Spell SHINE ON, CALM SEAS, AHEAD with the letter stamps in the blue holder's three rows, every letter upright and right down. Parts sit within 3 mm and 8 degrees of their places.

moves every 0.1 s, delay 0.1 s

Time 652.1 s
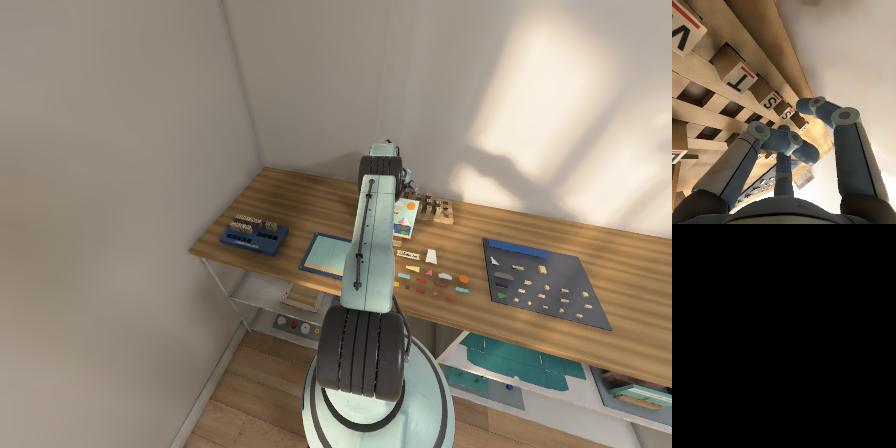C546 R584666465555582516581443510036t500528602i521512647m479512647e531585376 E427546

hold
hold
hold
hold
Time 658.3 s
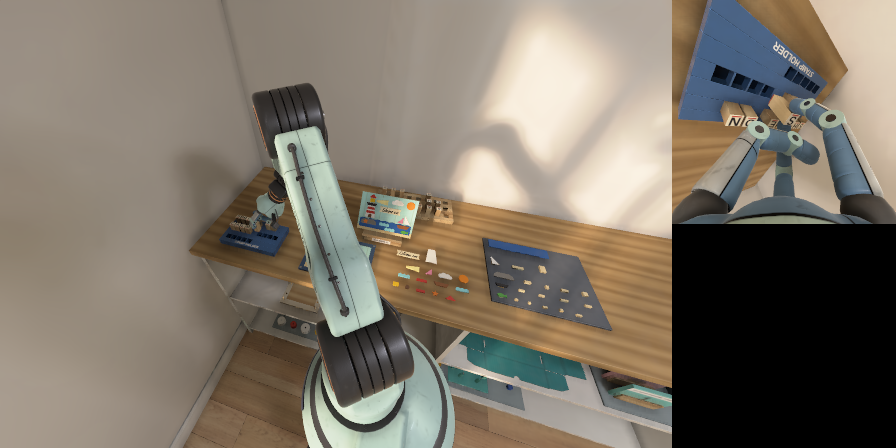C546 R434659409443582501420444521026t500528602i516507650m485509650e485542354 E427546

R500513500
R500506500
hold
hold
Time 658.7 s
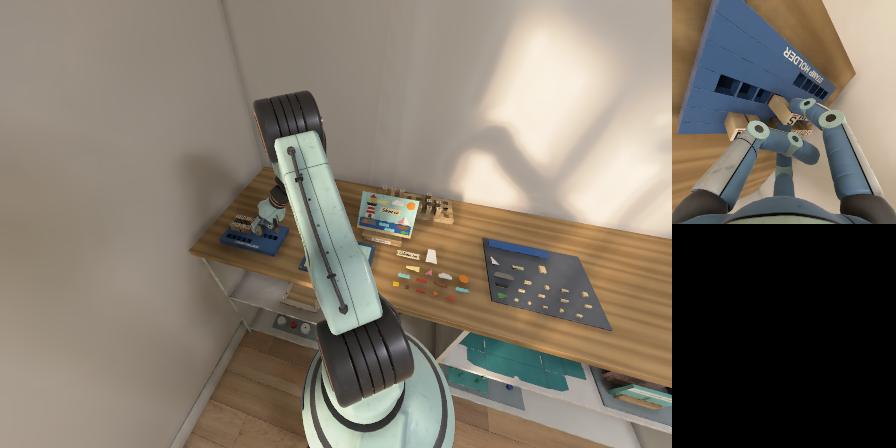C546 R434662409443582501420444521026t500529602i516507650m485509650e485544355 E427546

hold
R501502500500501500500
R501504499
R500506499
R500506500
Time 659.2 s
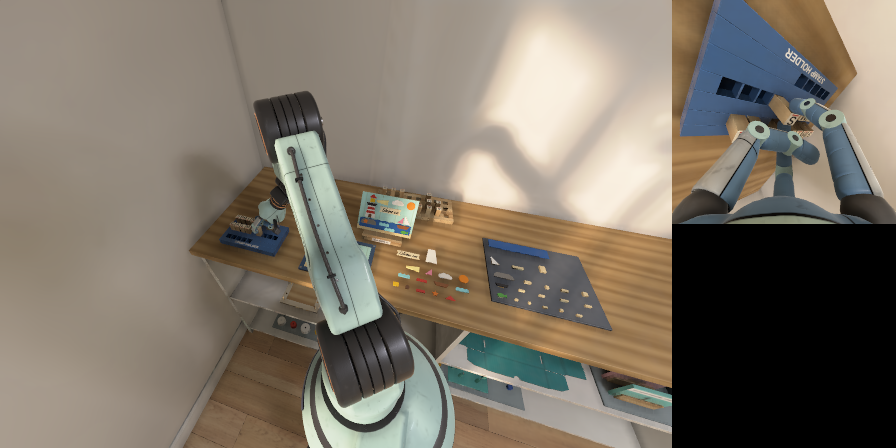C546 R434663409443582502420444522026t500528602i516507650m485509650e484545356 E427546

R500506500
R500505500
hold
hold
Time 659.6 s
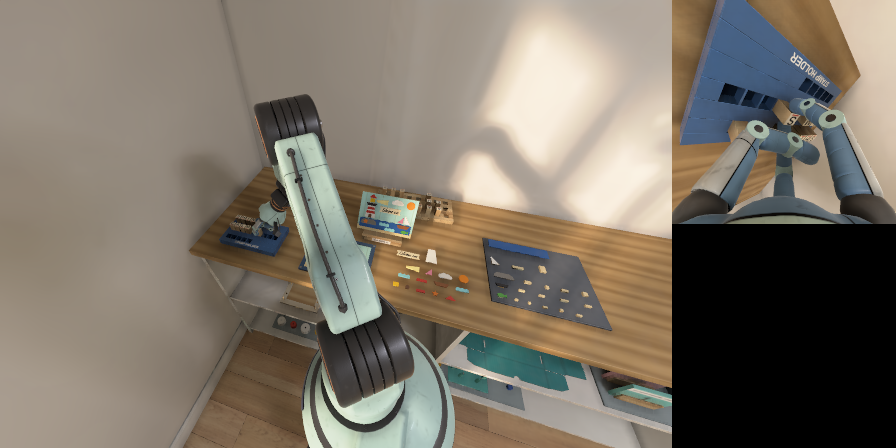C546 R434666408443582502420444522026t500528602i516507650m485509650e484546357 E427546

hold
Ri506503500m494503500
Ri509505500m491505500
Ri509505500
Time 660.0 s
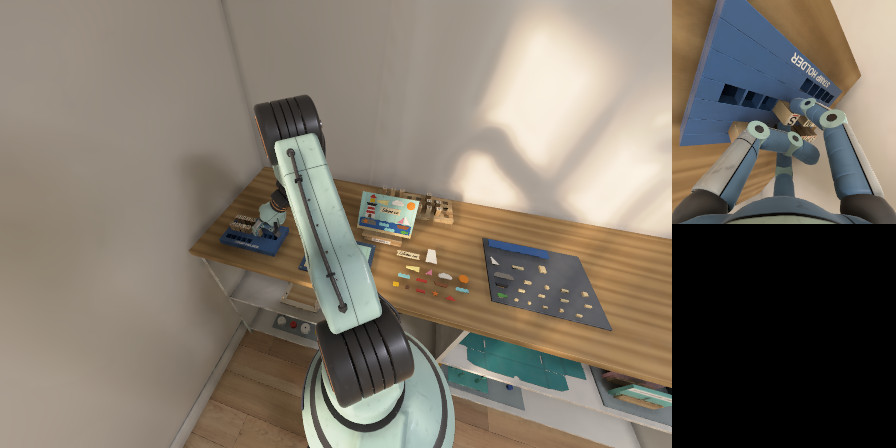C546 R434666408443582502420444522029t500528602i518508650m483510650e484546357 E427546

Ri504503499m496502499
Ri499501498m501500498
Rm502499497
Ri498501498
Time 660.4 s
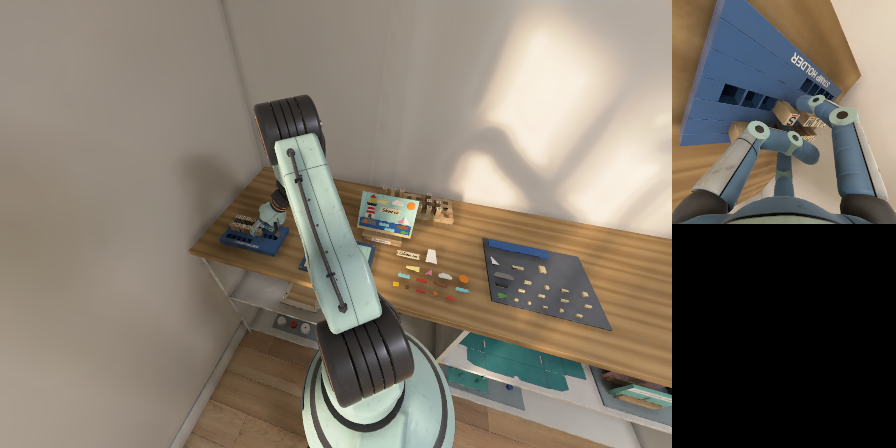C546 R434666408443582502420444522035t500528602i521512648m479512647e484546357 E427546

hold
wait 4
R500499500
hold
R500497500
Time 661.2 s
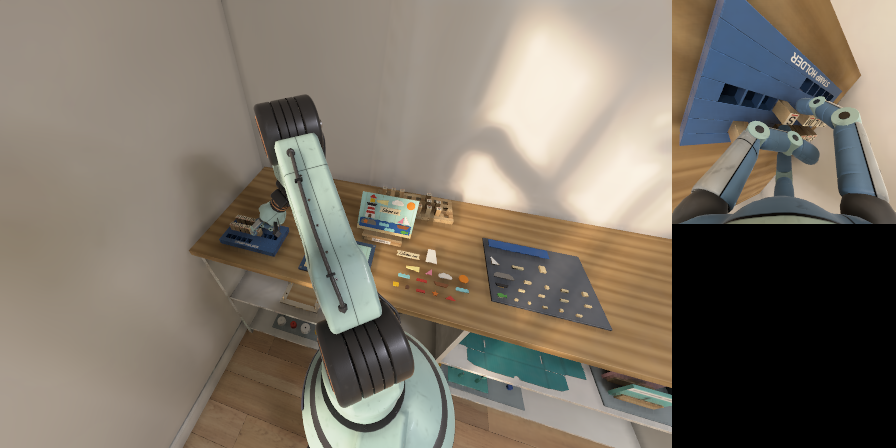C546 R434666408443582502420444522035t500528602i521512647m479512647e484546357 E427546

R500496500
R500495500
R501492501500500501500
R502481502499502501500
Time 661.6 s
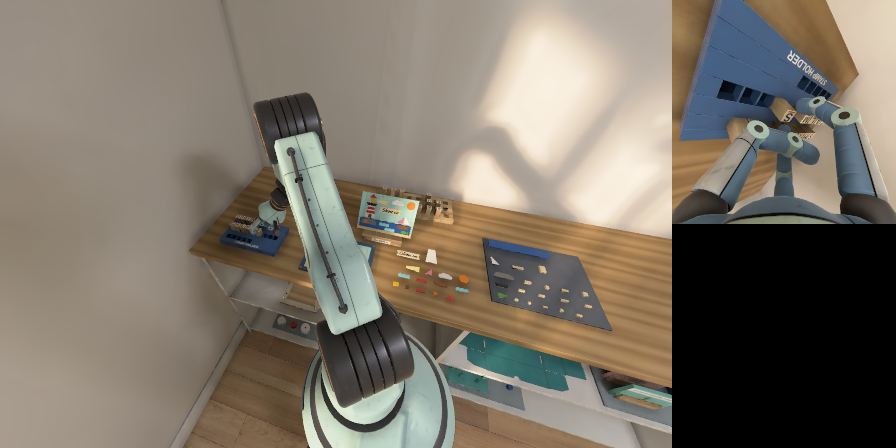C546 R435663409443582502420444522035t500528602i521512647m479512647e485544356 E427546

R506471503497506501500
R518469510492514501500
R532475520488521501500
R543484528483527500500
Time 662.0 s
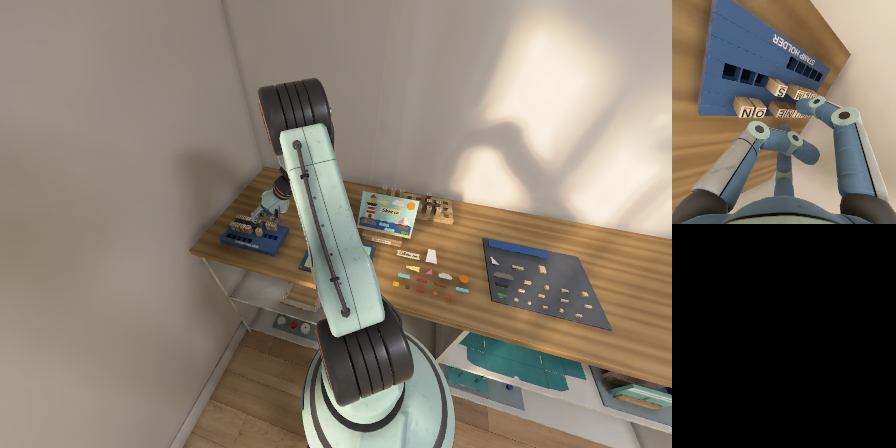C546 R440652412442582504425445538036t500528602i521512647m479512647e488538353 E427546

R550492532479531500500
R551498532477533499500
R550500531477534498500
R547500530478534497500
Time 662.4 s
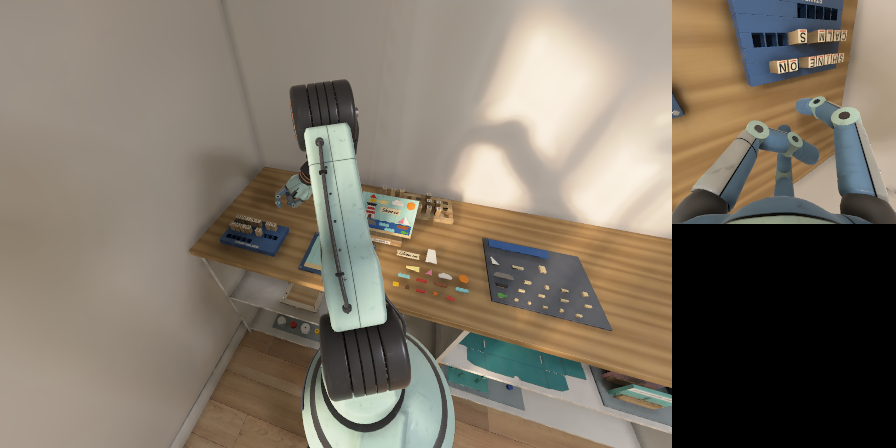C546 R464649427446584504459469586035t500528602i521512647m479512647e502541358 E427546

R547500530478534497500
R546501530478535496500
R546500529479536495500
R545500528481536494500
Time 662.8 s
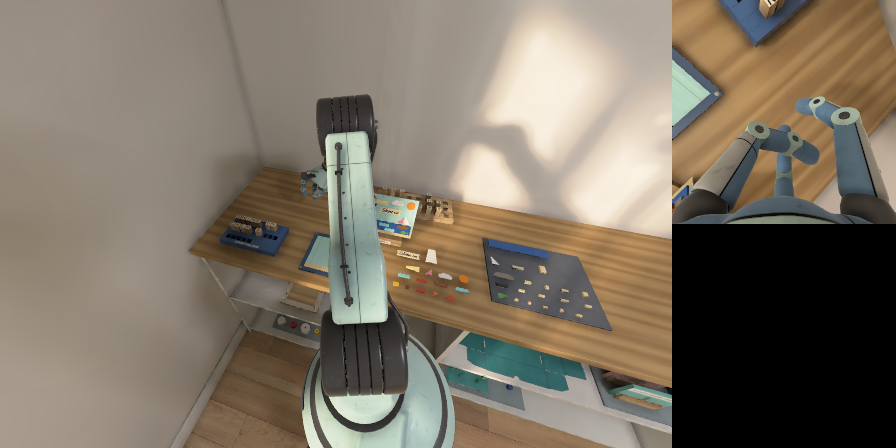C546 R482649438451587502501498600036t500528602i521512647m479512647e509547363 E427546

R545500527482536493500
R546500526483537492500
R546500524485537491500
R547500522487538491500
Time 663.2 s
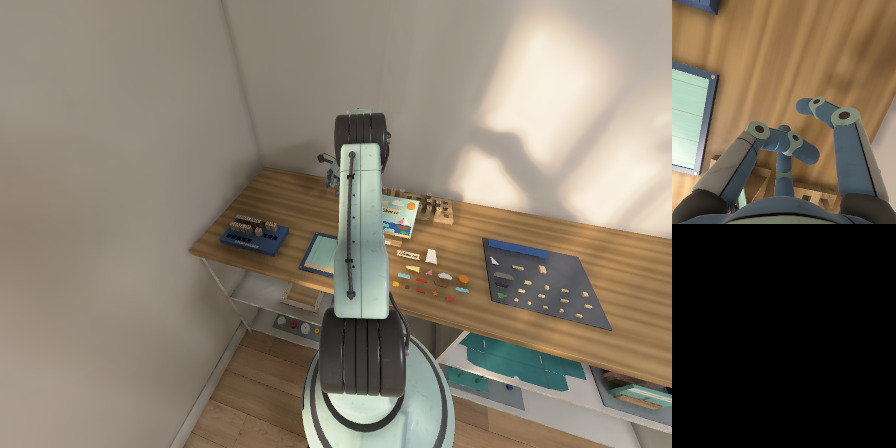C546 R503649450462593502554520582035t500528602i521512647m479512647e517557369 E427546

R548500520488538491500
R550500516489538490500
R552500511490538490500
R553500502491538491500
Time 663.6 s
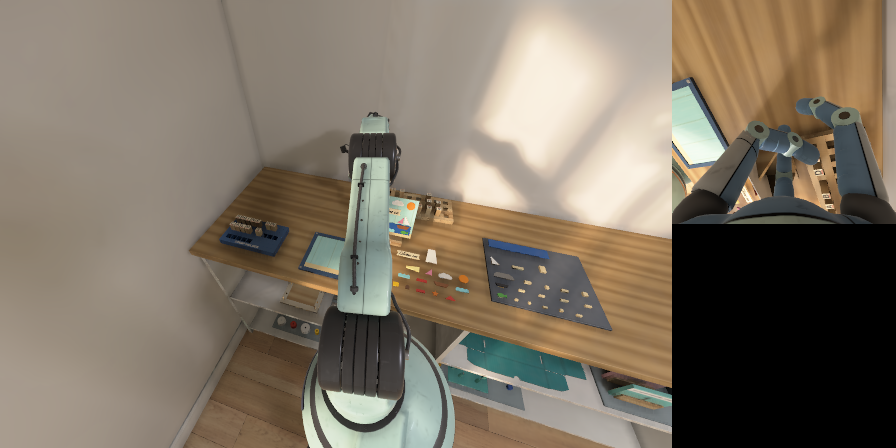C546 R525649458477597501591521535036t500529602i521512647m479512647e525569373 E427546

R551500494491536491500
R544500490492530493500
R536500490494523494500
R525500492496516496500
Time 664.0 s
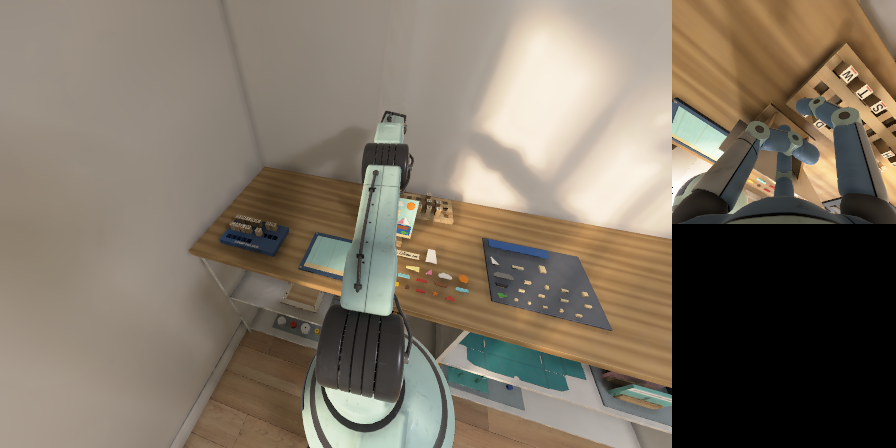C546 R548649455489599497598511482036t500528602i521512647m479512647e534575373 E427546

R514500495497509498500
R507500498
R502500500500501499500
hold
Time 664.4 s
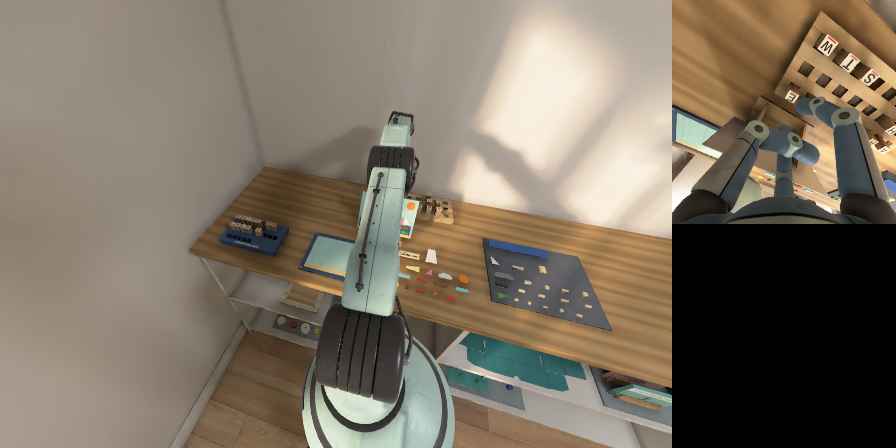C546 R552649453490599495596508473036t500528602i521512647m479512647e536576373 E427546

hold
hold
hold
R500505500
R500511499500499501500
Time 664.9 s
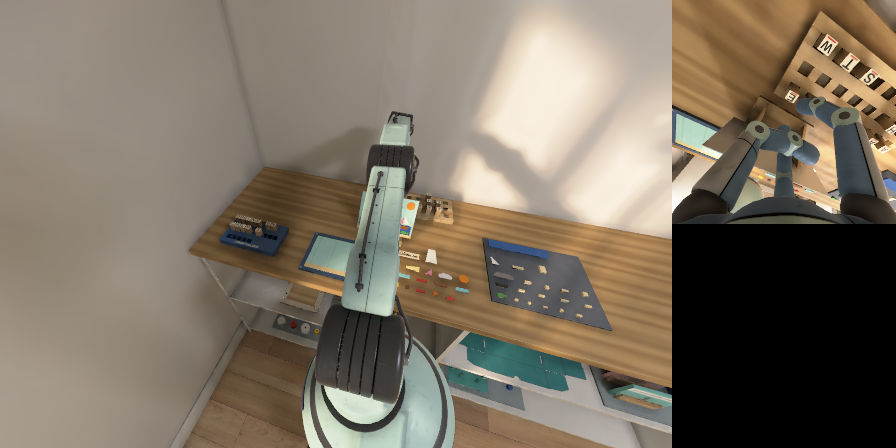C546 R551649453491599495596508474036t500528602i521512647m479512647e535576373 E427546

R500519499
R501525499
R500526499
R500523500
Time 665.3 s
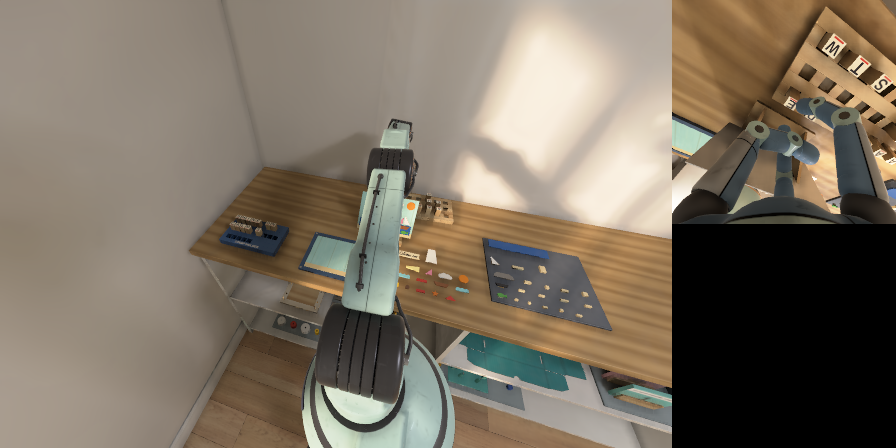C546 R552657453490599495596509474035t500528602i521512647m479512647e536579374 E427546

R500517500
R500512500
R500506500
hold
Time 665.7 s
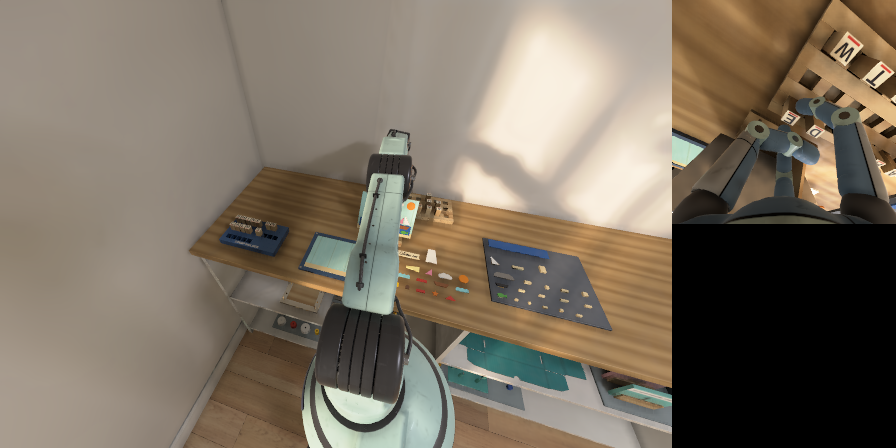C546 R551665453490599495596509474036t500528602i521512647m479512647e536582374 E427546

hold
hold
Ri497498501m504498501
hold
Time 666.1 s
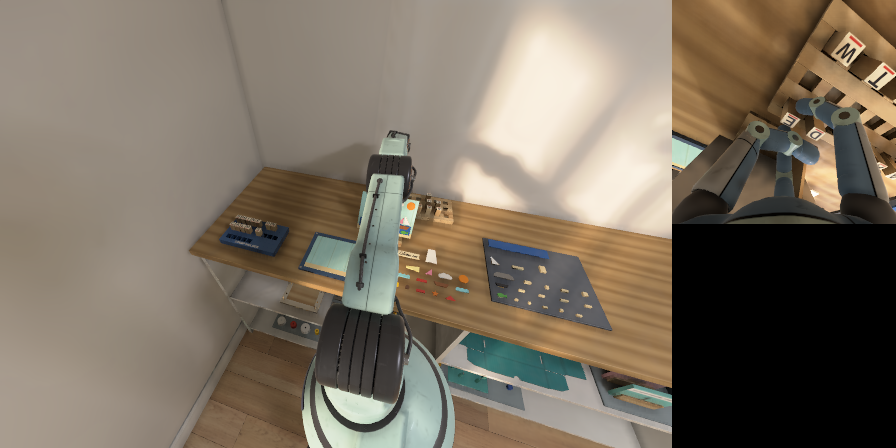C546 R552665453490599495596509474035t500528602i521512647m479512647e536583374 E427546

Ri497498501
Ri496498500m503498500
Ri496498500m503498500
Ri496498500m503498500
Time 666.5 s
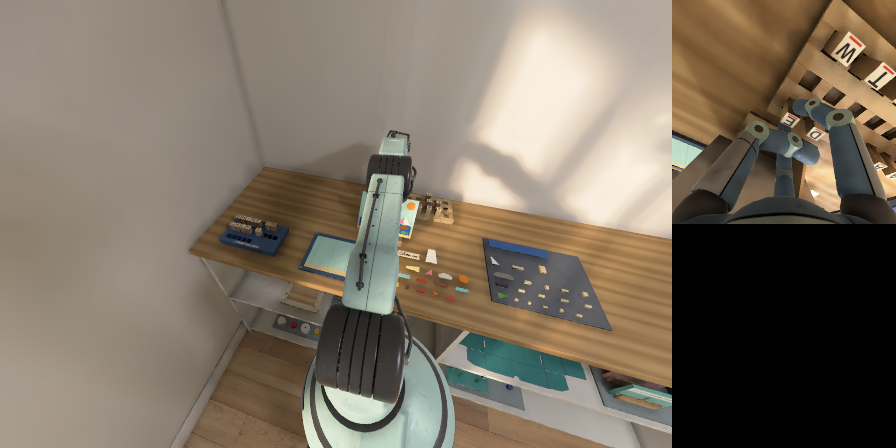C546 R552665453490599495596509474029t500529602i517510648m483510648e536583374 E427546

Ri496498500m504498500
Rm504498500
Ri496498500m504498500
hold
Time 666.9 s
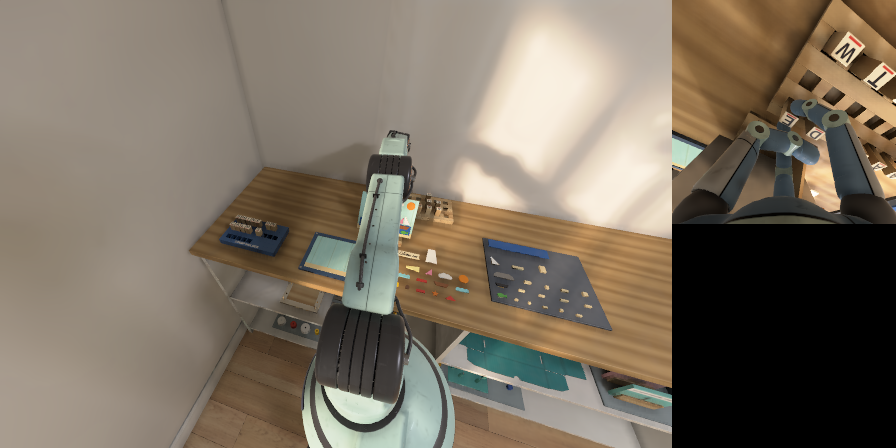C546 R552665453490599495596509474026t500528602i516508649m485508649e536582374 E427546

Ri495499500m505499500
Ri494499499m506499499
R500500500
R500495500
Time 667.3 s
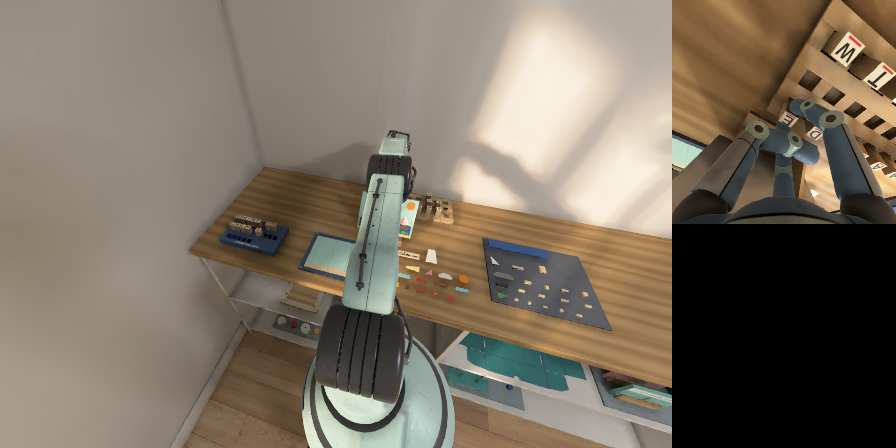C546 R552665453490599495596509474026t500528602i515508650m485508650e536582374 E427546

R500487500
R499475500500499501500
R496465502500496501500
R480465506499485500500
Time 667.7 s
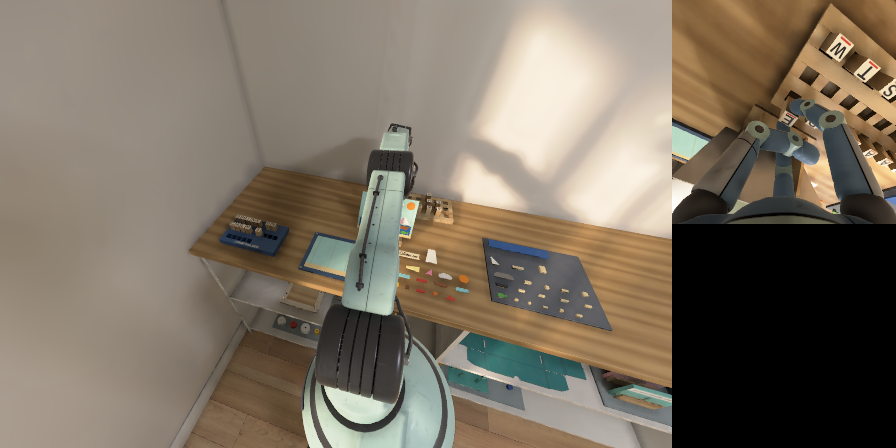C546 R551657453489599495597510476026t500528602i515508650m485508650e536579374 E427546

R461471511499474500500
R445484509500465500500
R437495504500460501500
R436498497499458501500
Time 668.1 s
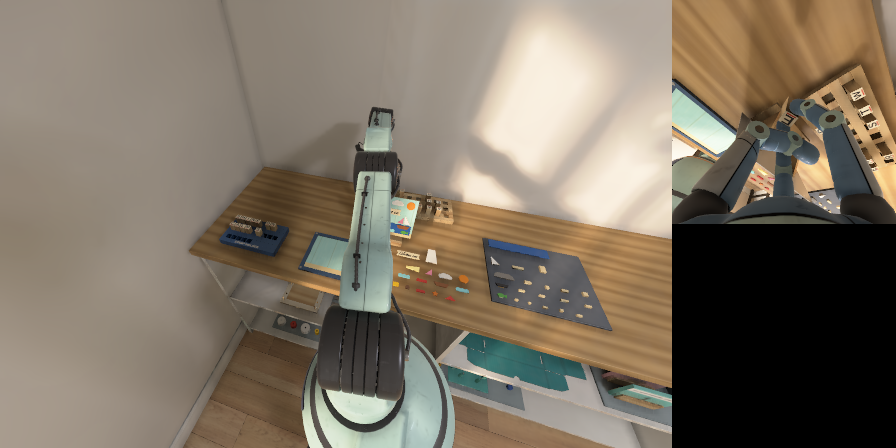C546 R533647456492599491598509518026t500528602i515508650m485508650e528581375 E427546

R440501491499457501500
R442500484499457501500
R445500477499457500500
R448499474500457500500
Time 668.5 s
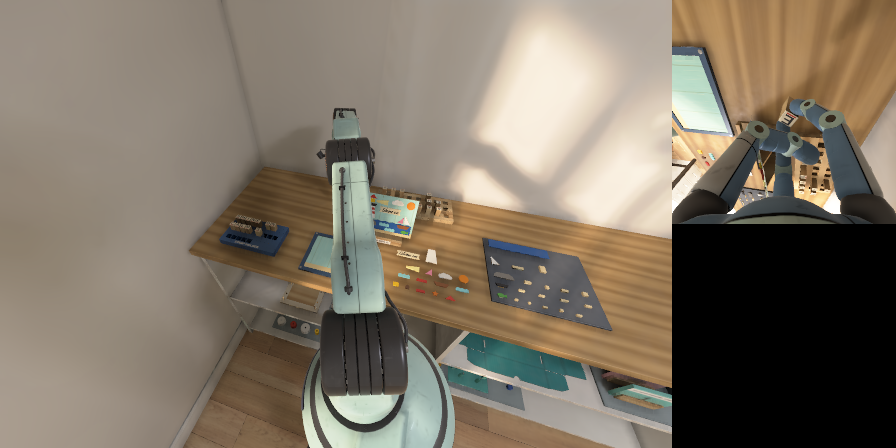C546 R507647451499599487567511573026t500529602i515508650m485508650e512573375 E427546

R450499472499456501500
R451499470499456501500
R451500469499456500500
R451499468499457500500
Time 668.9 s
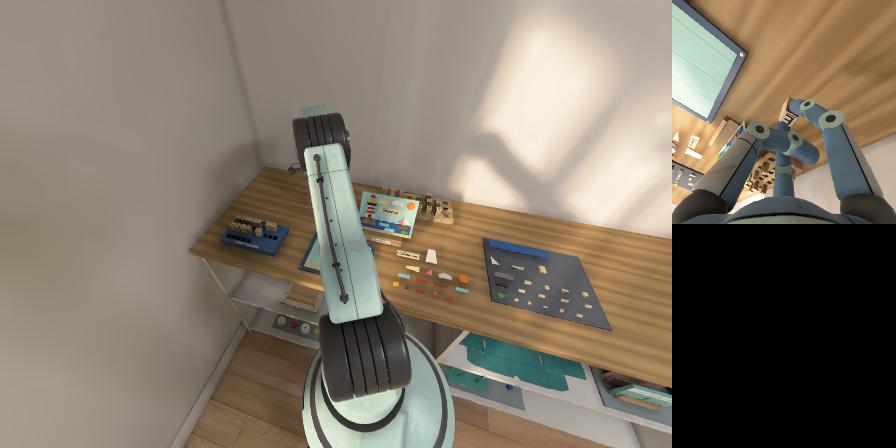C546 R485647438507599488507511599026t500528602i515508650m485508650e497557367 E427546

R451499467499457500500
R451500467499457500500
R450500466499457500500
R448499465499458500500
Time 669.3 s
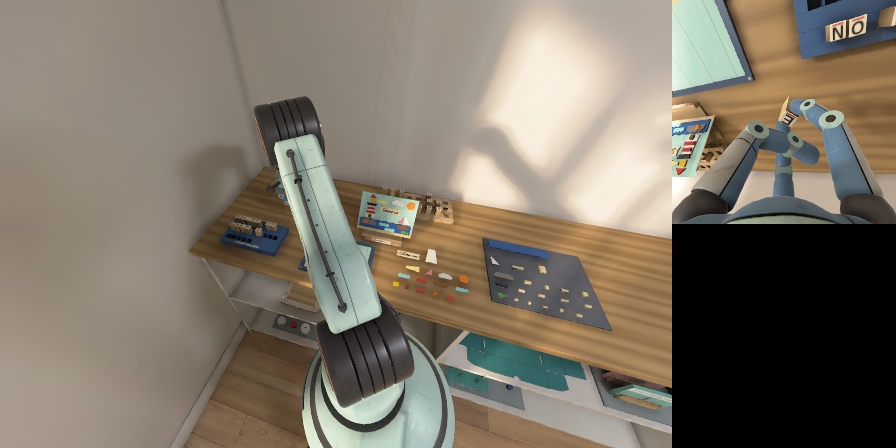C546 R464647424513599494445512583026t500529602i515508650m485508650e484547357 E427546

R448499465499460499500
R455500470499467499500
R463500476499474500500
R476500484499484501500
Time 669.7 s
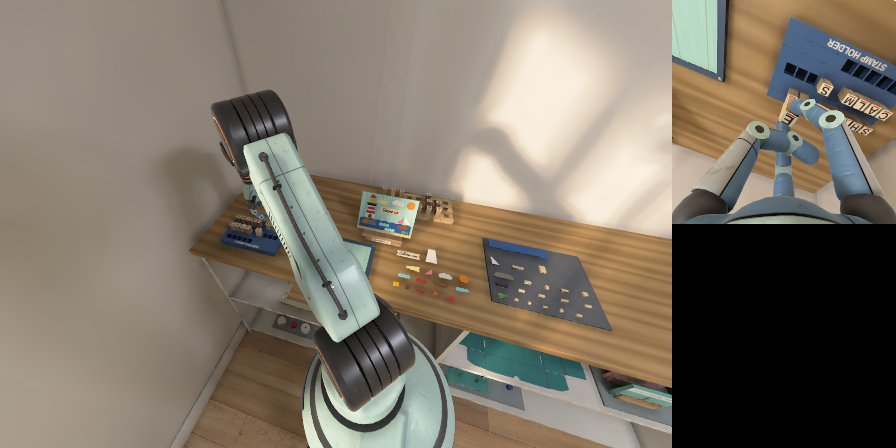C546 R444647410516599502410514542026t500528602i515508650m485508650e473541347 E427546

R486500490500491501500
R494500496500496500500
R498500499
hold
